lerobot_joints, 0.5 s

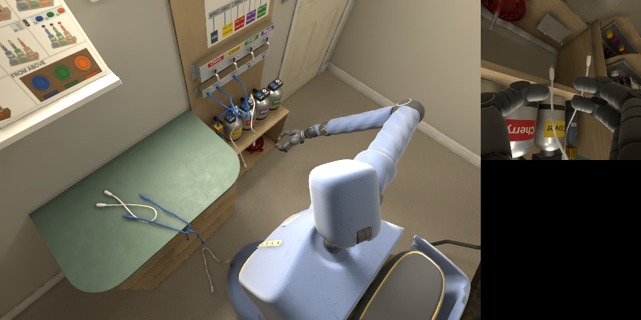R joints 18 85 -71 96 1 17 -31, 569 -623 574, 56 46 -69, -63 78 0, 30, tips 0 -27 159, 15 26 160, -15 26 160. Torso joints 641. Base. Camera 152 232 1950, 32 -36 -88, -69 -72 5
{"j1.pos": 17.7, "j2.pos": 85.3, "j3.pos": -70.8, "j4.pos": 95.5, "j5.pos": 1.5, "j6.pos": 16.9, "j7.pos": -31.1, "grip.pos": 20, "thumb_x.pos": 0.0, "thumb_y.pos": -26.9, "thumb_z.pos": 158.5, "index_x.pos": 15.2, "index_y.pos": 25.8, "index_z.pos": 160.3, "middle_x.pos": -15.2, "middle_y.pos": 26.0, "middle_z.pos": 160.1, "t1.pos": 641.3, "forward.pos": 0.0, "left.pos": 0.0, "turn_left.pos": 0.0}

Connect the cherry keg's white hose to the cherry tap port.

{"j1.pos": 13.6, "j2.pos": 81.3, "j3.pos": -71.1, "j4.pos": 95.6, "j5.pos": 17.4, "j6.pos": 10.9, "j7.pos": -27.2, "grip.pos": 20, "thumb_x.pos": 0.0, "thumb_y.pos": -26.6, "thumb_z.pos": 158.6, "index_x.pos": 15.2, "index_y.pos": 25.8, "index_z.pos": 160.2, "middle_x.pos": -15.2, "middle_y.pos": 25.9, "middle_z.pos": 160.1, "t1.pos": 641.1, "forward.pos": 0.0, "left.pos": 0.0, "turn_left.pos": 0.0}
